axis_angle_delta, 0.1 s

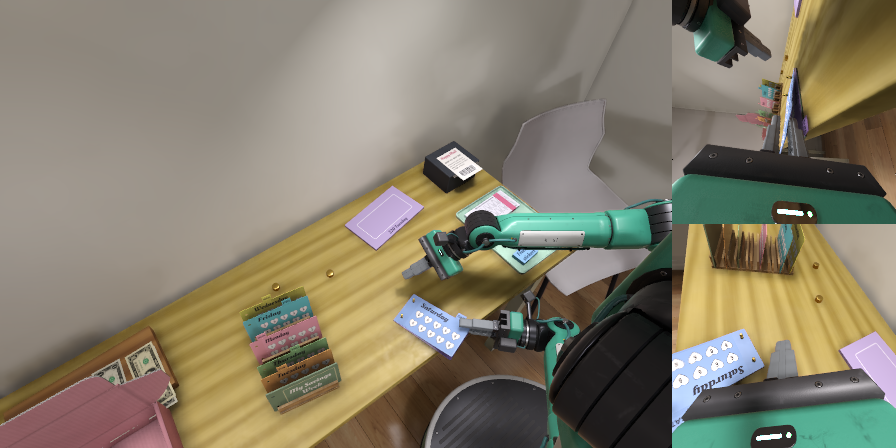R 490 70 73, 33 70 -64, 94 -18 29, 0. L 322 41 28, 74 67 -8, -8 -3 -100, 12. Base. Camera 134 478 983, 52 -31 -80, -59 -81 -6

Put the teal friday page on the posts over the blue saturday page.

right position: 0.0 0.0 0.0
left position: -0.8 -0.2 0.0; rotation: -0.33 -0.94 0.13 0.1
